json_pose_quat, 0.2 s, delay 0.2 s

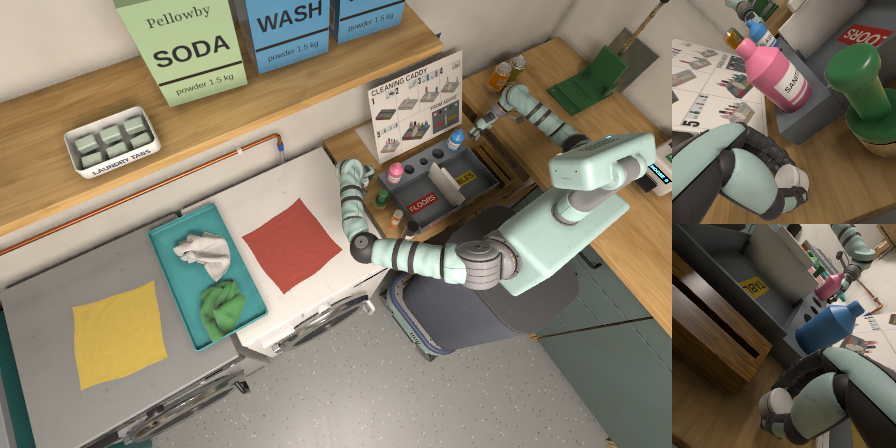R 439 -336 35, 0 0 -100, 17 99 0, 20, tips 12 22 104, 19 55 105, 3 56 105. L 527 175 35, 0 0 -100, -18 98 0, 20, tips 13 -24 104, 17 -55 105, 3 -57 105. Base. Camera 71 708 1234, 29 -26 -92, -58 -81 4
{"right": {"position": [0.439, -0.336, 0.035], "rotation": [0.001, 0.086, 0.996, 0.001], "gripper": 0.020, "thumb": [0.012, 0.022, 0.104], "index": [0.019, 0.055, 0.105], "middle": [0.003, 0.056, 0.105]}, "left": {"position": [0.527, 0.175, 0.035], "rotation": [0.002, 0.089, -0.996, -0.001], "gripper": 0.020, "thumb": [0.013, -0.024, 0.104], "index": [0.017, -0.055, 0.105], "middle": [0.003, -0.057, 0.105]}, "base": [0.000, 0.000, 0.000]}

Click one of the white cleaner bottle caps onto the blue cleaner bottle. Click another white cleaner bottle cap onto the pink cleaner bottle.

{"right": {"position": [0.439, -0.336, 0.104], "gripper": 0.005, "thumb": [0.016, 0.050, 0.093], "index": [0.017, 0.037, 0.098], "middle": [0.003, 0.047, 0.102]}, "left": {"position": [0.527, 0.174, 0.104], "rotation": [0.002, 0.088, -0.996, 0.000], "gripper": 0.005, "thumb": [0.016, -0.053, 0.090], "index": [0.017, -0.035, 0.097], "middle": [0.004, -0.045, 0.101]}}
